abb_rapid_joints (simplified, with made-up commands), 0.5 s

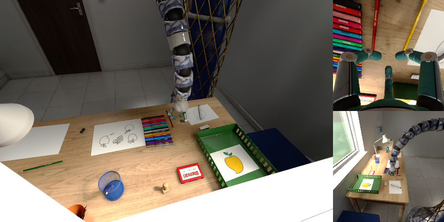R joints 8 28 -30 -13 -10 -12 -61, 608 155 38, 0 0 -100, -49 87 0, 34, tips 0 -25 133, 22 13 133, -22 13 132. Torso joints 746. Camera 1209 386 686, -65 -35 -68, -50 86 4
MoveAbsJ [8.2,27.8,-29.6,-12.7,-9.6,-12.1,-60.9], v10, fine, tool0;
g_MoveTo 34.4;
Set_thumb [0.0,-25.3,132.5];
Set_index [21.7,12.6,132.6];
Set_middle [-21.7,12.8,132.1];
Set_torso [746.2];

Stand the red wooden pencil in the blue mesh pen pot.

MoveAbsJ [7.7,27.5,-27.5,-12.1,-10.8,-12.5,-40.0], v50, fine, tool0;
g_MoveTo 34.5;
Set_index [21.6,12.3,132.5];
Set_middle [-21.3,12.5,132.0];
